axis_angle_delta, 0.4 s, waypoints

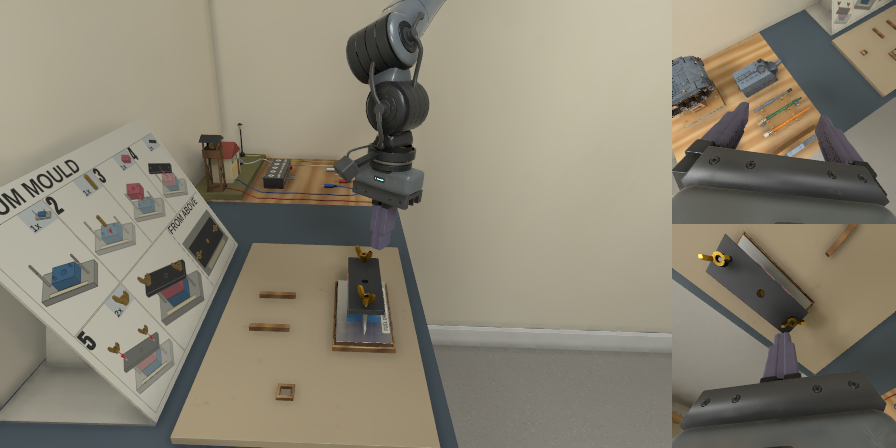R 334 -269 115, 5 3 -100, 79 -62 2, 0. L 359 389 249, 57 -35 -74, -64 -75 -14, 94. Base. Camera 396 308 432, 2 -89 -45, -100 -3 2

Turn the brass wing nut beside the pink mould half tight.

right position: -0.3 0.0 -0.9; rotation: -0.63 0.76 0.16 3.1
left position: 0.0 0.0 0.0
base: 0.0 0.0 0.0
